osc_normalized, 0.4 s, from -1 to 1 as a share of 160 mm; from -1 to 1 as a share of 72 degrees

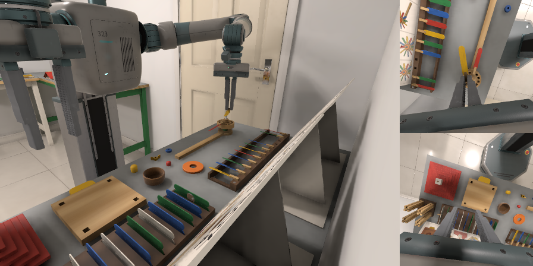R 443 -420 213, 0 0 -100, 0 100 0, 50. L 511 187 128, 1 1 -100, -97 -25 -1, 7. Base. Camera 809 -586 356, -45 81 -39, 87 49 2

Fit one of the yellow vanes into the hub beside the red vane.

[0.003, 0.002, -0.001, 0.000, 0.000, 0.000, 0.22, -0.019, -0.003, -0.049, -0.001, 0.002, 0.026, 1.00, 0.000, 0.000, 0.000]
